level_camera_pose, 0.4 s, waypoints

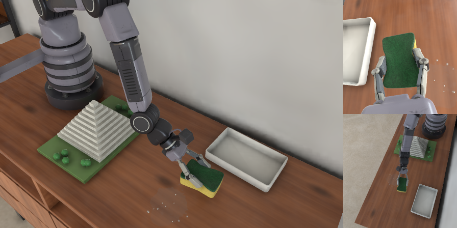R 79 613 463, 69 65 -32, -42 0 -91, 48. Camera 1530, 1 67 75, 100 -1 0
R520653366569565468458500409048

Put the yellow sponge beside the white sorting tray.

R506657355565564459447499415047
